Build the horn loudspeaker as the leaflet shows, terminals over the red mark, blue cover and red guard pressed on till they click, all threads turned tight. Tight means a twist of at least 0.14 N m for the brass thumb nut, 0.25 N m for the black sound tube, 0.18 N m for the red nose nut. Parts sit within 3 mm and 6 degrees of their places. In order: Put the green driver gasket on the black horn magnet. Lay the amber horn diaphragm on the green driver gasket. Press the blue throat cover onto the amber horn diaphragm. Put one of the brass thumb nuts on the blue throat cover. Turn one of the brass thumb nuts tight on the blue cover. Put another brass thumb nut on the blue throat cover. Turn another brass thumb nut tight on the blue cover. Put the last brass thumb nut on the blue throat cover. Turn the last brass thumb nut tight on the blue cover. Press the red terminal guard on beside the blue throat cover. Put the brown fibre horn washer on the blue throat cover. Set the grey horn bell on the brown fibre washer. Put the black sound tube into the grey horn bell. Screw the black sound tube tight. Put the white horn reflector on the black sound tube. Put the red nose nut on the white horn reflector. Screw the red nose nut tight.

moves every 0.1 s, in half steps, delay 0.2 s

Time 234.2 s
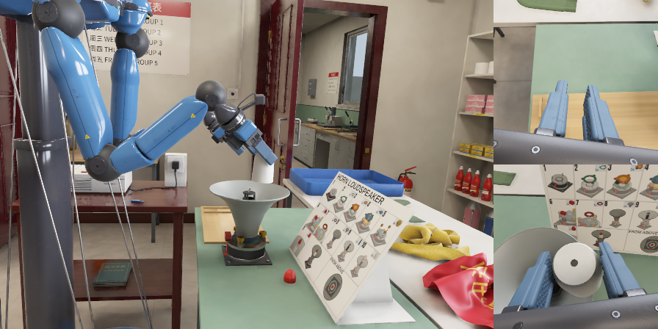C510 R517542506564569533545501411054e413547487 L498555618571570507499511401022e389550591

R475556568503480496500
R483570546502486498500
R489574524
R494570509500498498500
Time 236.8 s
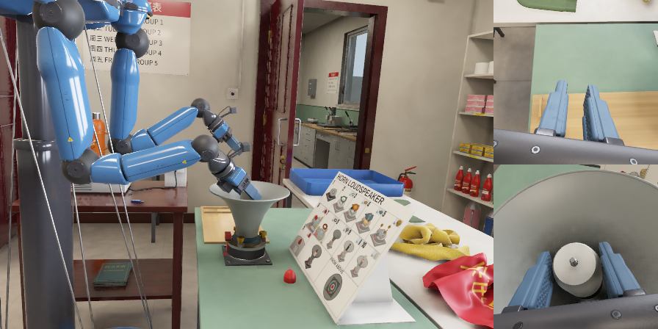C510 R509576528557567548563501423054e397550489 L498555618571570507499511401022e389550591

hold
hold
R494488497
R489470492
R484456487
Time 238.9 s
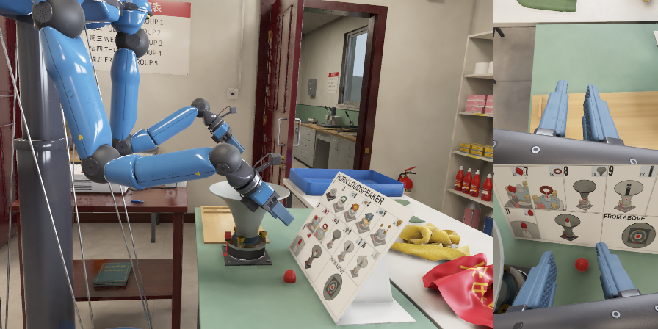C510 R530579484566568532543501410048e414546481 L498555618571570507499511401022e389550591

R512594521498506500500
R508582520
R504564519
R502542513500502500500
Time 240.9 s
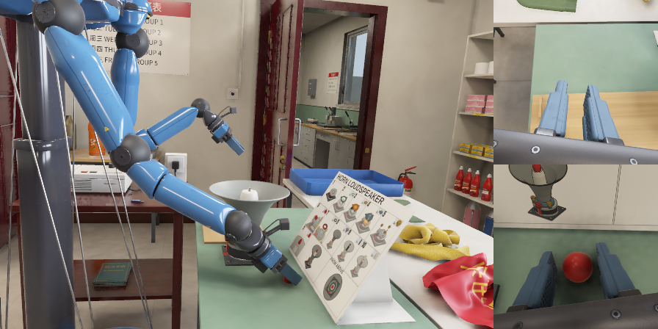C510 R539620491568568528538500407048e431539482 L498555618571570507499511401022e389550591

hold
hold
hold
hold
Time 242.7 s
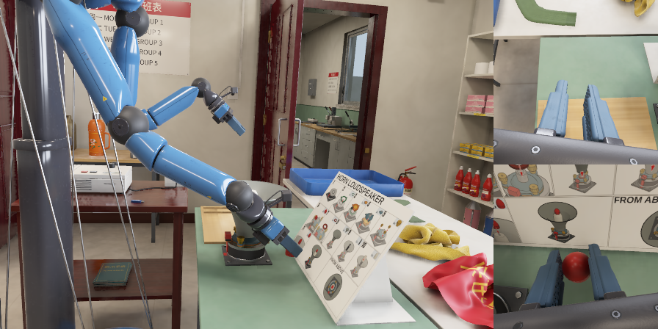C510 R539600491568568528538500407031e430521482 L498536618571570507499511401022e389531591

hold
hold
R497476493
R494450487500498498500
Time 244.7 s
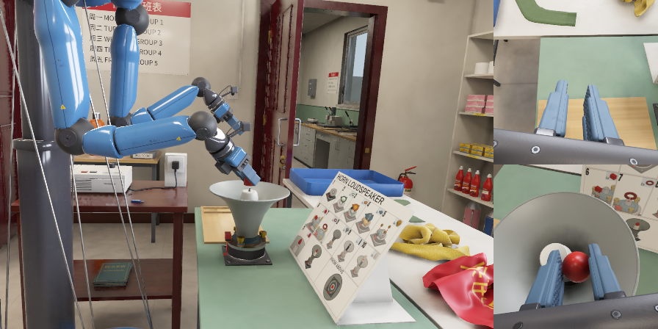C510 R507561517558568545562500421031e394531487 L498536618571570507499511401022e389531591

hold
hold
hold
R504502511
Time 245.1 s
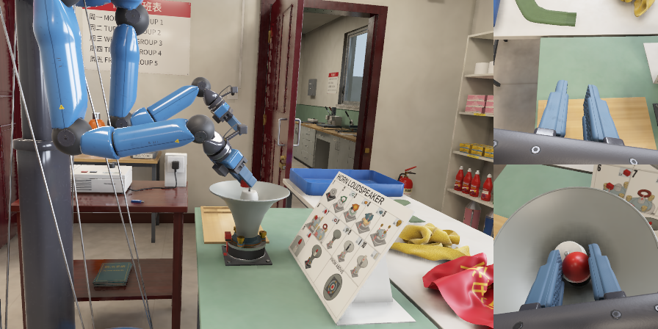C510 R506563521557568546563500422031e393531487 L498536618571570507499511401022e389531591

R508506522
R511506527
R510506524
R509506518
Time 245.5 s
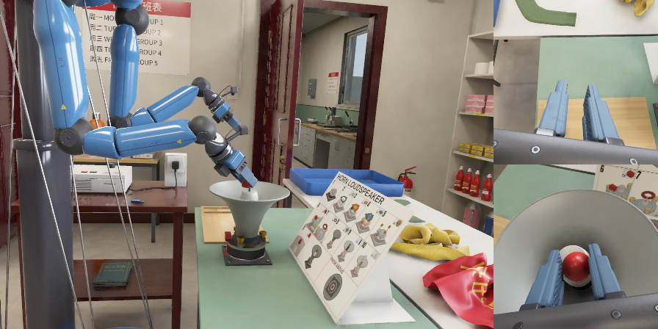C510 R507564524557568546563500422031e394531488 L498536618571570507499511401022e389531591

R504508511502500500500
R501508506
R500508502
R500506500
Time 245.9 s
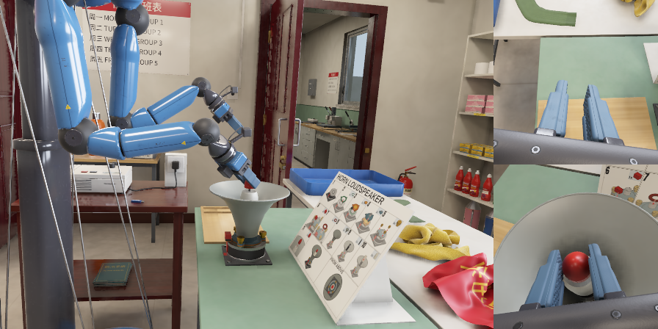C510 R509565528557568547563500422031e396531488 L498536618571570507499511401022e389531591

hold
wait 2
R500500500500500500512
hold
hold
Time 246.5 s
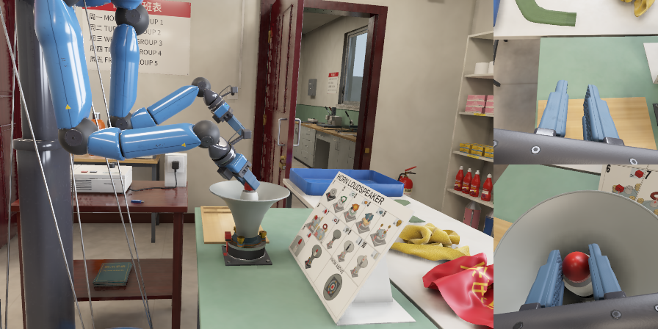C510 R509567528557568547563501422031e396531488 L498536618571570507499511401022e389531591

R500498500
hold
hold
R498502500491498506500
R498506500472492521500
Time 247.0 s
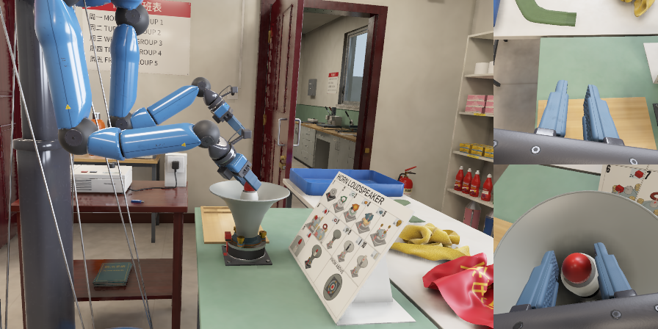C510 R509566528557568547563500422043e396531488 L498536618571570507499511401022e389531591

R498508498461488531500
R496508497458488537500
R497508495458486539500
R497504495460484539500
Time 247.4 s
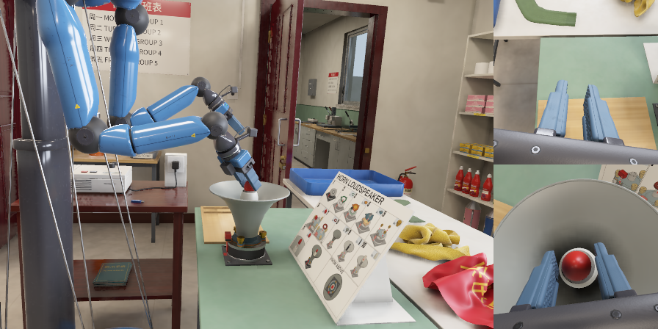C510 R508568528545582537567496426043e404529490 L498536618571570507499511401022e389531591

R494504497462484540500
R493502497462484538500
R494498497472488529500
R498498498487494516500
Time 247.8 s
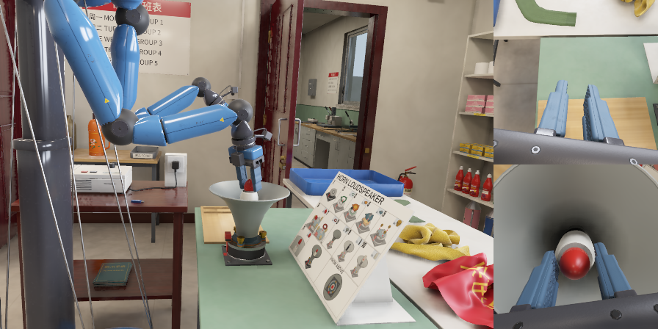C510 R507569527515598513576497435043e422523497 L498536618571570507499511401022e389531591

hold
R498498500
R498498500500500500500
hold
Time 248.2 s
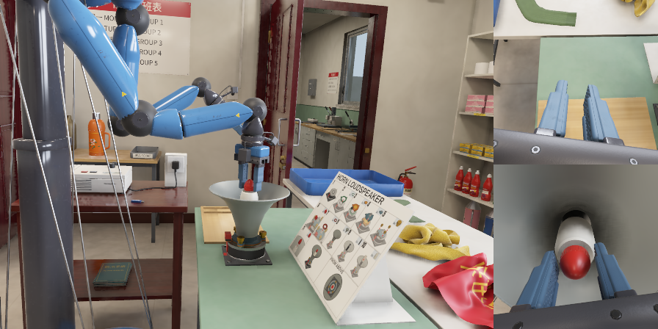C510 R507569526500600500580500440043e431519501 L498536618571570507499510401022e389531591

hold
R502500500500458500500
R500500500500414500500
R500498500500398500500
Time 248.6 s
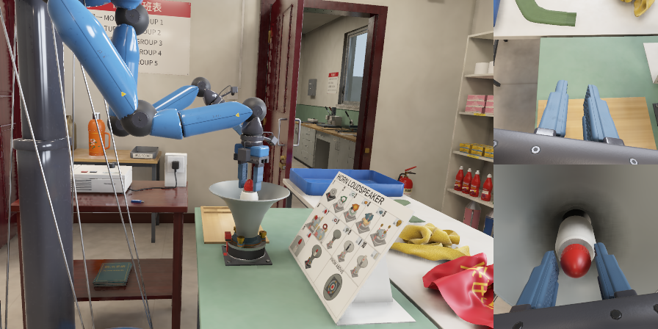C510 R506569526500600500580500440043e431518501 L498536618571570507499511401022e389531591

R498498500500396500500
R498500500500396500500
R498500500500396500500
R500500500500396500500
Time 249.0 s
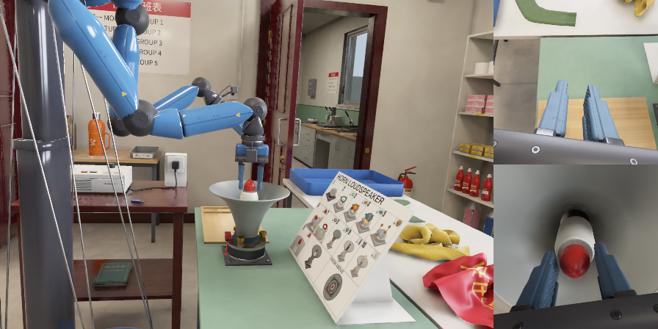C510 R507569526500600500599500517043e431518501 L498536618571570507499511401022e389531591

R500500500500398500500
R500500500500398500500
R500498500500398500500
R500498500500396500500
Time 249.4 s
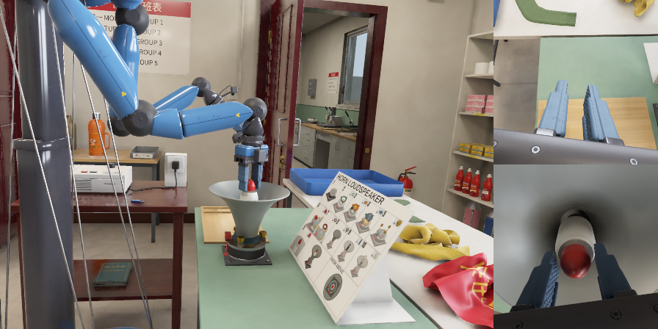C510 R506569526500600500565500576043e431518501 L498536618571570507499511401022e389531591

R500500500500396500500
R500500500500396500500
R500500500500396500500
R498500498500398500500
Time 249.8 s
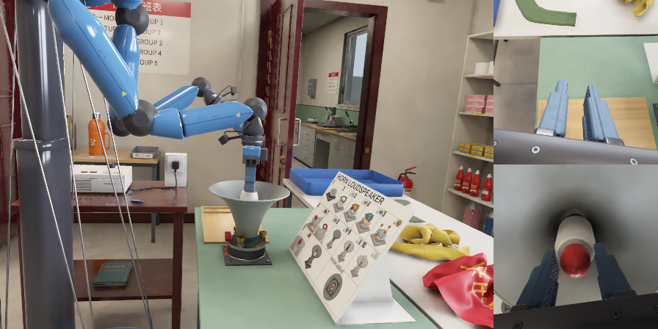C510 R507569526499600500493500600043e431518501 L498536618571570507499511401022e389531591

R498500498500398500500
R500498500500396500500
R500498500500396500500
R500500500500398500500
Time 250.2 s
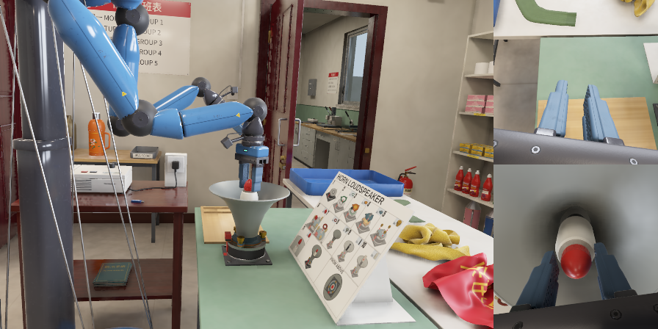C510 R506569526499600500425500566043e431518501 L498536618571570507499511401022e389531591

R500500500500398500500
R500500500500396498500
R498500500500396498500
R498500500500398500500
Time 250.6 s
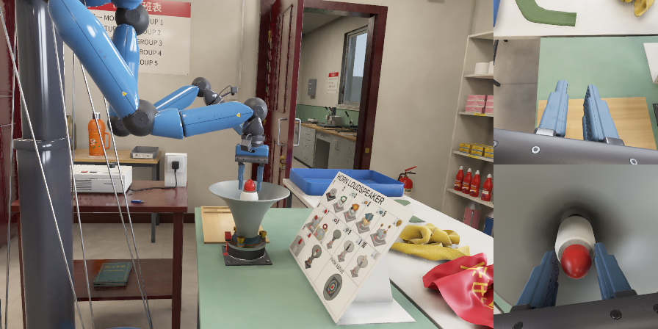C510 R507569526499600500400499493043e431518501 L498536618571570507499511401022e389531591

R500498500500398500500
R500498500500396500500
R500500500500396500500
R500500500500398500500
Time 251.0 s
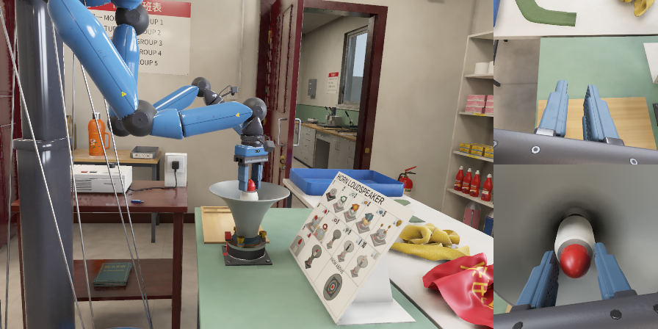C510 R506569526500600500442500419043e431518501 L498536618571570507499511401022e389531591

R500498500500404498500
R500498500500440498500
R500500500500480500500
hold
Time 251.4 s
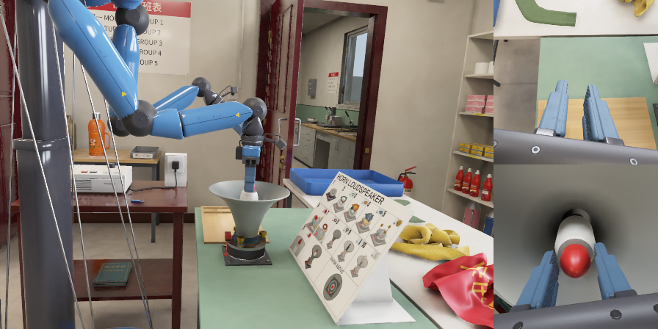C510 R507569526500600500505500400043e431519501 L498536618571570507499511401022e389531591

R500500500500500500487
hold
hold
hold
hold
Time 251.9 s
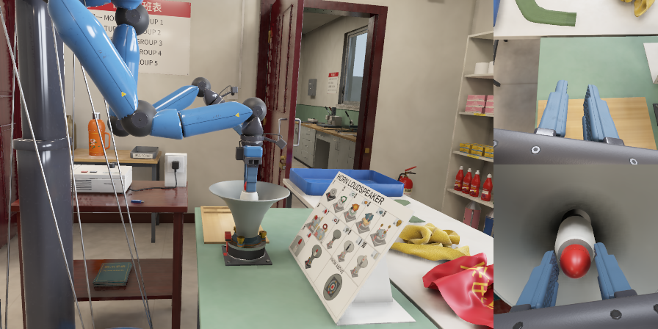C510 R507569526500600500514500401043e431519501 L498536618571570507499511401022e389531591

hold
R498498500500508500500
R498500500500546500500
R498500500500588500500
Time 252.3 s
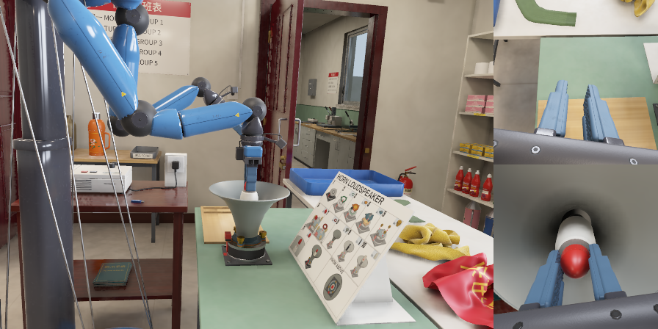C510 R507569526500600500514500401032e431519501 L498536618571570507499511401022e389531591

R498500500500606500500
R498500500500610500500
R498500500500610500500
R498500500500610500500
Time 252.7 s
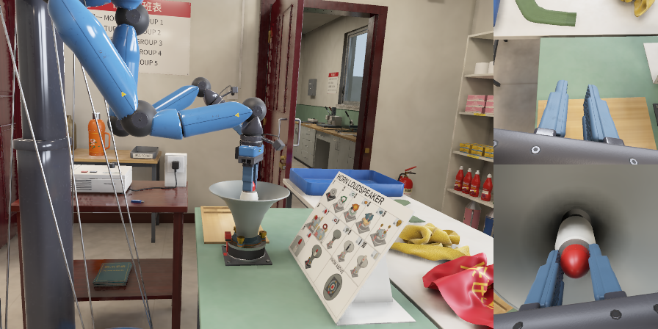C510 R506569526501600500451500413032e431519501 L498536618571570507499511401022e389531591

R498500500502610500500
R500498500502610500500
R500498500500610500500
R500500500500612500500
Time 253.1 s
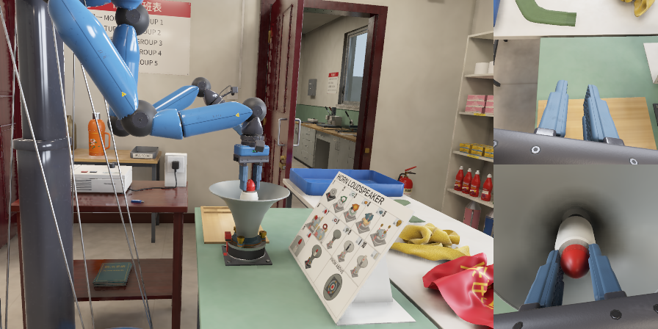C510 R506569526500600500405500468032e431519501 L498536618571570507499511401022e389531591

R500500500500610500500
R500500500500610500500
R500498500500610500500
R500498500502610500500
